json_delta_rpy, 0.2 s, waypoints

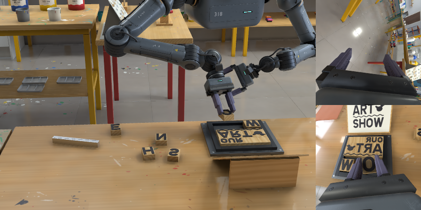R 455 -183 90, 75 2 -66, 2 -100 0, 39. L 115 -41 41, -32 -81 -49, -70 -15 70, 94. Base. Camera 1776 -816 760, -88 25 -41, 28 96 -1

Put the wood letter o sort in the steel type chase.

{"right": {"position": {"x": 6.9, "y": 24.0, "z": -5.0}, "rotation": {"roll": 0.1, "pitch": 0.5, "yaw": -9.5}, "grip": 0.29}, "left": {"position": {"x": -0.1, "y": -0.1, "z": -1.2}, "rotation": {"roll": 0.1, "pitch": -0.5, "yaw": 0.0}}, "base": {"forward": 0.0, "left": 0.1, "turn_left": 0.0}}
